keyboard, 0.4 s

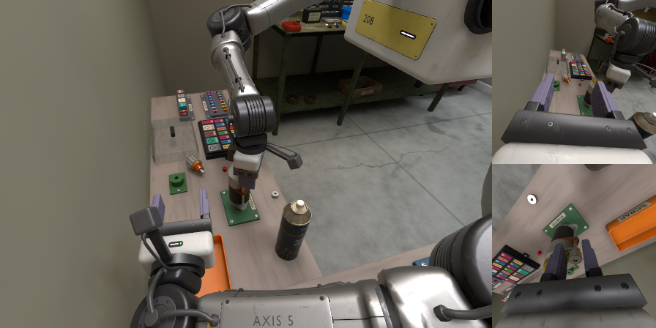R 18 422 397, 0 100 0, -23 0 -97, 28. L -98 322 240, -15 0 99, 99 0 15, 62. Base. Camera 591, 2 69 73, 100 -3 0

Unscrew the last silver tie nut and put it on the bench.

R> a7 s8 e49 z8
